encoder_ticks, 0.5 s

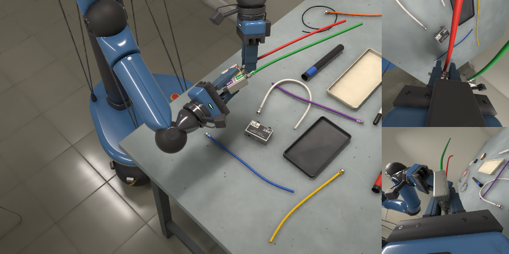R joints 20 29 40 94 -104 119, 571 -160 222, 14 98 15, 66 2 -75, 24. L joints -30 26 88 8 -89 76, 575 -106 220, 29 -32 -90, 63 -64 43, 21. Torso joints 775. Base. Camera 876 -720 932, -35 44 -83, 79 61 -1
2270,2373,2508,3117,867,3407,24,1705,2343,3044,2136,1037,2913,21,775,0,0,2048

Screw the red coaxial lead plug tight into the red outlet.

2270,2372,2508,3119,866,3407,1,1690,2464,2880,2095,886,3031,21,775,0,0,2048
